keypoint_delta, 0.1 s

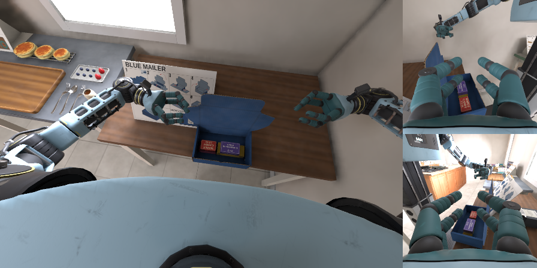R 322 403 259, -99 4 -12, -12 0 99, 26, tips 19 -21 131, 19 21 131, -19 21 131, -19 -21 131. L -63 430 271, 92 3 -39, -39 -1 -92, 26, tips 18 21 131, 19 -21 131, -19 -21 131, -19 21 131. Base. Head 6 66. Camera 1519, 0 91 41, 100 0 0

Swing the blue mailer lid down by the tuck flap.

R477533531500496496499498505t500500500i500500500m500500500r500500500 L508515552497499495501500503t500500500i500500500m500500500r500500500 B500500500
